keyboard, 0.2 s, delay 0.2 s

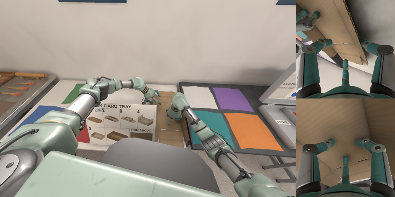R 181 687 365, 0 100 0, 50 0 -87, 58, tips 0 -39 147, 31 19 147, -31 19 147. L 74 642 516, 61 79 0, -79 61 1, 77, tips 0 47 146, 40 -23 147, -40 -23 147. Base. Head 12 50. Camera 1504, 0 77 64, 100 0 0

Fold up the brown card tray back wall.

R> x12 thumb 0 5 -2 index -7 -2 -3 middle 6 -1 -3 L> d7 r5 x16 thumb 0 -1 1
